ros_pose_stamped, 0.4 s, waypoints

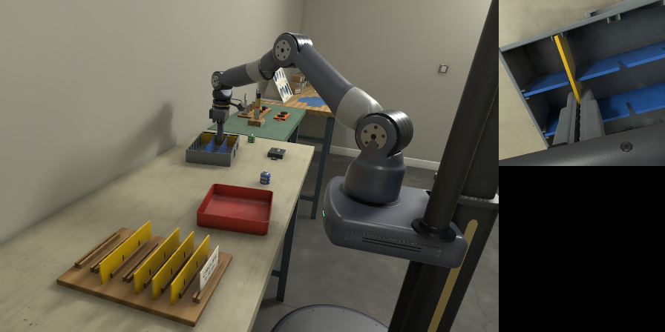R 598 -334 44, 0 0 -100, -13 99 0, 2. Base. Camera 231 855 421, 18 -91 -37, -97 -23 8
pose: {position: {x: 0.5984, y: -0.3343, z: 0.0437}, orientation: {x: 0.067, y: -0.998, z: 0.001, w: 0.001}}
gripper: {position: 0.0020}
base: {forward: 0.0000, left: 0.0000, turn_left: 0.000}

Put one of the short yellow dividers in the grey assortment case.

pose: {position: {x: 0.5983, y: -0.3338, z: 0.0341}, orientation: {x: 0.070, y: -0.998, z: 0.005, w: 0.003}}
gripper: {position: 0.0002}
